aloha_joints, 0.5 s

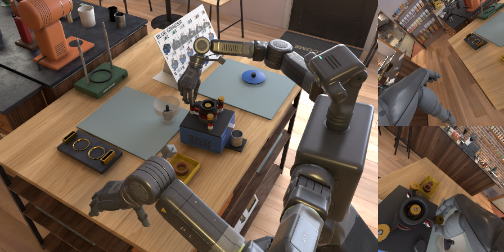R joints 92 40 -83 65 119 -78 -63, 561 -209 188, 0 0 -100, 9 100 0, 20, tips 15 27 125, 24 62 126, 6 62 126, -10 40 66, -22 39 60. L joints 11 109 18 93 106 -78 9, 399 487 408, 0 0 -100, -100 0 0, 96, tips 15 12 123, 21 -106 124, 4 -106 125, -13 -107 122, -28 -104 102. Torso joints 296. Base. Camera 27 858 1142, 34 -65 -68, -90 -44 -2
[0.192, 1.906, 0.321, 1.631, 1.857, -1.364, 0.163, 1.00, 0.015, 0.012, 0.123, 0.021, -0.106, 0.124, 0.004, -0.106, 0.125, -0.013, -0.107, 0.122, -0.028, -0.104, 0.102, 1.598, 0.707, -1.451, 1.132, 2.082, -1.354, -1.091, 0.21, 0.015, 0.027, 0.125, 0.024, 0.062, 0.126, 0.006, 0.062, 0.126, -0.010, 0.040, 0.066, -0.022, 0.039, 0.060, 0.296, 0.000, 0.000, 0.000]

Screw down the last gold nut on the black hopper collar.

[0.191, 1.908, 0.323, 1.628, 1.860, -1.365, 0.162, 1.00, 0.015, 0.012, 0.123, 0.021, -0.106, 0.124, 0.004, -0.106, 0.125, -0.013, -0.107, 0.122, -0.028, -0.104, 0.102, 1.733, 0.890, -1.658, 1.612, 1.550, -0.939, 0.163, 0.02, 0.017, 0.049, 0.119, 0.022, 0.053, 0.122, 0.006, 0.055, 0.122, -0.010, 0.040, 0.061, -0.020, 0.039, 0.055, 0.295, 0.000, 0.000, 0.000]
